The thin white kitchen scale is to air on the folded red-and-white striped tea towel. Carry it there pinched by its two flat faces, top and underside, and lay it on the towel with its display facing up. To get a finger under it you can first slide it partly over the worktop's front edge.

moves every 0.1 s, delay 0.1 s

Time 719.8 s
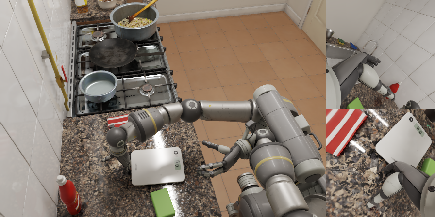C548 R450770407438578495578562507080t513490603i518589604m503590605r489590602l476588586e526721442 L530694367403511523523504597081t513510603i518411604m503410605r489410602l476412586e579677305

R526501502
R531501503
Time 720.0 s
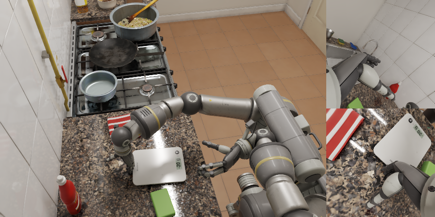C548 R456770407438578495578562507080t513490603i518589604m503586606r489590602l476588586e527719449 L530694367403511523523504597081t513510603i518411604m503410605r489410602l476412586e579677305

R534501503m500505499
R536501503m500506499
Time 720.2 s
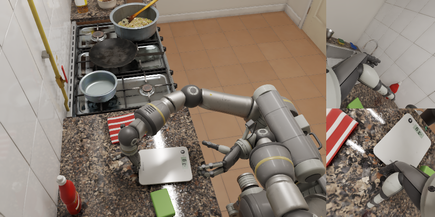C548 R465770408438578495578562507080t513490603i518589604m503585606r489590602l476588586e529717457 L530694367403511523523504597081t513510603i518411604m503410605r489410602l476412586e579677305

R536501503m500507498
R535501503m500508498
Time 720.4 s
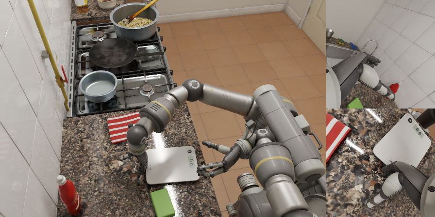C548 R472770409438578495578562507080t513490603i518589604m503586606r489590602l476588586e530716463 L530694367403511523523504597081t513510603i518411604m503410605r489410602l476412586e579678305

R535501503m500509498
R535501503m500509498
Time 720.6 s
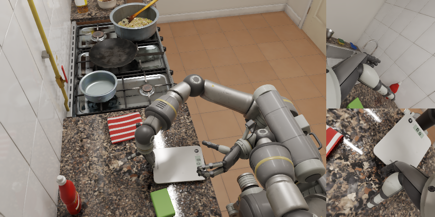C548 R478770409438578495578562506080t513490603i518589604m503587606r489590602l476588586e532715469 L530694367403511523523504597081t513510603i518411604m503410605r489410602l476412586e579678305

R535501503m500509497e508493517
R530501502
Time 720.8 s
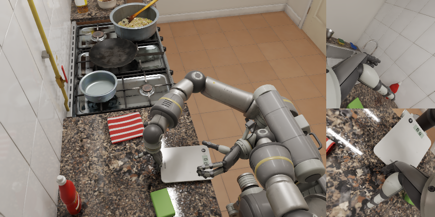C548 R487770410438579495578562506080t513490603i518589604m503589606r489590602l476588586e534713473 L530694367403511523523504597081t513510603i518411604m503410605r489410602l476412586e579678305

R523501502m500508497
R512497501
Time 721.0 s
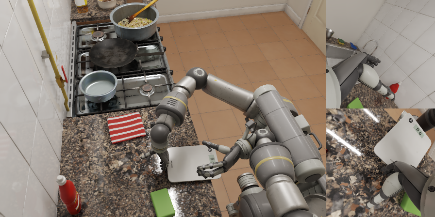C548 R490770410438579495578562506080t513490603i518589604m503589605r489590602l476588586e536713475 L530694367403511523523504597081t513510603i518411604m503410605r489410602l476412586e579678305

R503491500
R499482499
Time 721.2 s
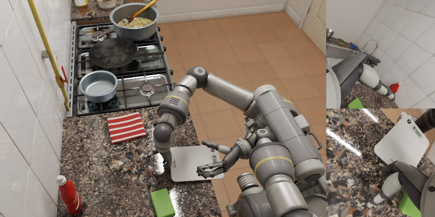C548 R491767410439579495578562507080t513490603i518589604m503595603r489590602l476588586e536712476 L530694367403511523523504597081t513510603i518411604m503410605r489410602l476412586e579678305

R499478499m500501500
R499485499m500495502
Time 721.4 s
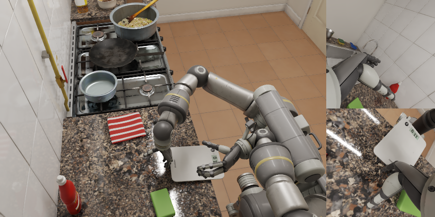C548 R491763410438579495578562507080t513490603i518589604m503595603r489590602l476588586e536710476 L530694367403511523523504597081t513510603i518411604m503410605r489410602l476412586e579677305

Rm500494502
hold
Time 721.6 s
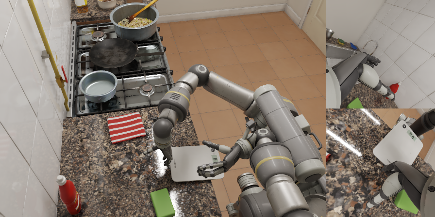C548 R491762410438579495578562507080t513490603i518589604m503592605r489590602l476588586e537710475 L530694367403511523523504597081t513510603i518411604m503410605r489410602l476412586e579678305

hold
hold
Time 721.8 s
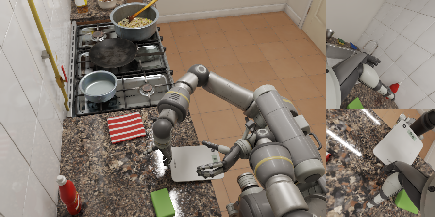C548 R491762410438579495578562507080t513490603i518589604m503590605r489590602l476588586e536710475 L530694367403511523523504597081t513510603i518411604m503410605r489410602l476412586e579678305

Rr500499500
Ri501500500m501500500r500483501l501493503
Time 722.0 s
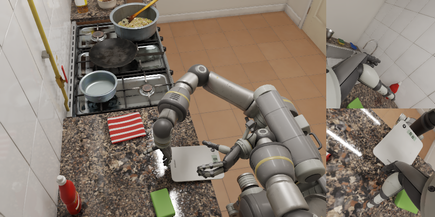C548 R491762410438579494578562507080t513490603i518589604m503590605r489590602l476588586e536710475 L530694367403511523523504597081t513510603i518411604m503410605r489410602l476412586e579677305

Ri502500500r501456489l503469505
Rm502500500r502446464l506449489
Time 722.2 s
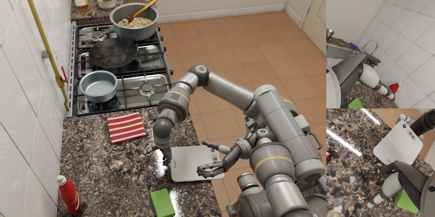C548 R491762410438579494578562507080t513489603i519589604m504590605r490559599l478569591e536710475 L530694367403511523523504597081t513510603i518411604m503410605r489410602l476412586e579678305

Rr502463455l505453465
Rr501486465l504475460
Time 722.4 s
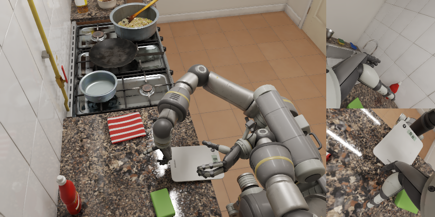C548 R491762410438579494578562507080t513489603i520589604m505590605r491535572l481537577e536710475 L530694367403511523523504597081t513510603i518411604m503410605r489410602l476412586e579678305

Rl501496474
Rr500500496l500501493
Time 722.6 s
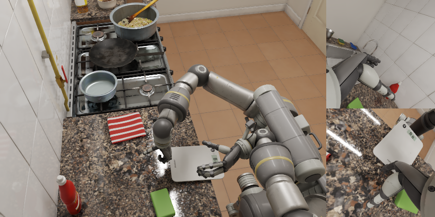C548 R491762410438579494578562507080t513489603i520589604m505590605r491534558l482532553e536710475 L530694367403511523523504597081t513510603i518411604m503410605r489410602l476412586e579678305

R500499500r500500498l501500498 L500499500
R501494500l500500498e502499500 L502495500e503496500
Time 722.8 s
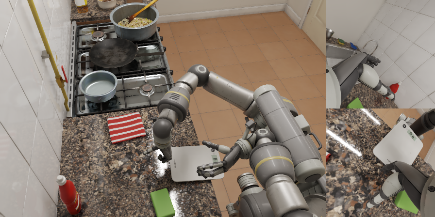C548 R491762410439579495578562507080t513489603i520589604m505590605r491534556l482532552e536710475 L530694367403511523523504597081t513510603i518411604m503410605r489410602l476412586e579678305

R502486500500500501500l500500498e505497500 L504487501500500501500e506492500
R503478501500500502500e508492498 L506479501500500502500e509488500
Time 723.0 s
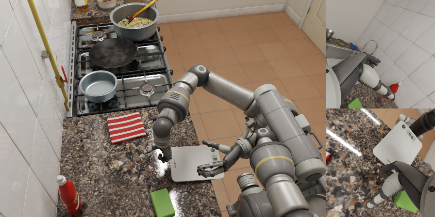C548 R492758410437578494578563507080t513489603i520589604m505590605r491534556l482533550e538709475 L531690368403510523523504597081t513510603i518411604m503410605r489410602l476412586e580676305

R502474501e510489496 L506475501e510487499
R501471500500500501500e511486494 L503472500500500501500e511487498
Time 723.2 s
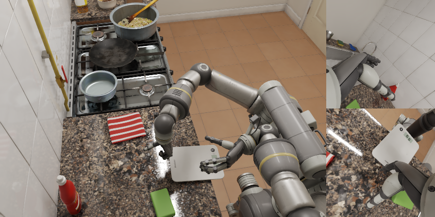C548 R492753410437577494577563507080t513489603i520589604m505590605r491534556l482533550e540706475 L532685368403509523523505597081t513510603i518411604m503410605r489410602l476412586e583673305

R501474500e512485493 L501474500e511487499
R500478500e513483492 L501478500e513485500
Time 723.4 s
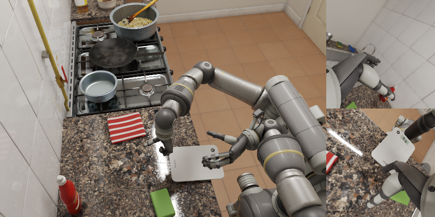C548 R492746410436577494577564507080t513489603i520589604m505590605r491534556l482533550e543703473 L533679368403508522523505597081t513510603i518411604m503410605r489410602l476412586e586670305

R500478500e513481491 L500479500e514484500
R500480500e512482491 L500481500e513485501
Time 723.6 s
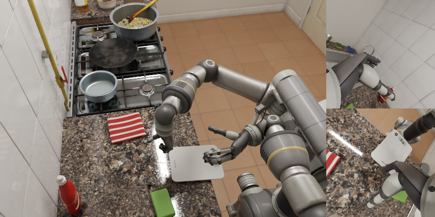C548 R492741410436577494577564507080t513489603i520589604m505590605r491534556l482533550e545698471 L533674368403508523523505597081t513510603i518411604m503410605r489410602l476412586e589666305

R500482500e512484491 L499482500e512486501
R499481500e512483490 L498480500e512486501
